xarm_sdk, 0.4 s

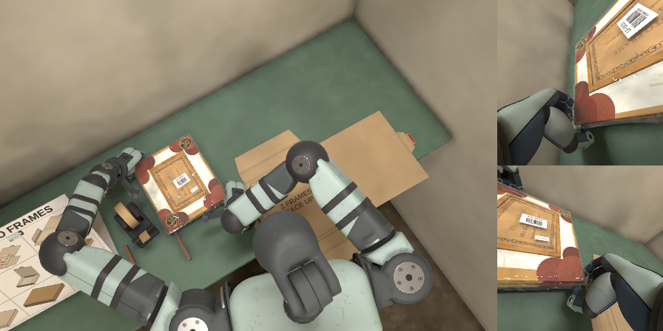R 406 121 801, 8 31 -95, 96 -29 -2, 5, tips 13 26 90, 15 51 91, 5 37 56, -8 34 50. L 558 363 804, 6 11 -99, -82 58 2, 9, tips 12 -23 91, 14 -53 92, 5 -37 58, -8 -34 52. Base. Camera -3 56 2099, 36 -1 -93, -20 -98 -6
right.set_servo_cartesian([406.2, 121.1, 800.8, -179.0, -18.4, 72.9])
right.set_gripper_position(57)
right.move_thumb(12.8, 25.9, 90.0)
right.move_index(15.0, 50.9, 90.5)
right.move_middle(5.4, 36.8, 56.1)
right.move_ring(-8.3, 34.0, 50.3)
left.set_servo_cartesian([557.7, 363.2, 804.3, 179.0, 7.3, -125.4])
left.set_gripper_position(98)
left.move_thumb(12.3, -23.1, 91.1)
left.move_index(14.5, -53.3, 92.4)
left.move_middle(4.9, -36.7, 57.5)
left.move_ring(-8.4, -33.9, 51.7)
base.move(0.0, 0.0, 0.0)

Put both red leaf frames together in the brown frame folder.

right.set_servo_cartesian([423.6, 87.8, 851.7, -179.9, -18.0, 71.8])
right.set_gripper_position(0)
right.move_thumb(16.2, 36.9, 85.6)
right.move_index(17.0, 42.9, 86.4)
right.move_middle(5.4, 37.9, 52.9)
right.move_ring(-8.3, 35.0, 47.2)
left.set_servo_cartesian([575.9, 313.2, 850.6, 180.3, 6.1, -127.7])
left.set_gripper_position(0)
left.move_thumb(15.3, -33.1, 86.1)
left.move_index(16.6, -41.4, 86.0)
left.move_middle(5.9, -36.7, 54.6)
left.move_ring(-8.4, -33.9, 49.2)
base.move(-0.2, 0.1, 0.0)
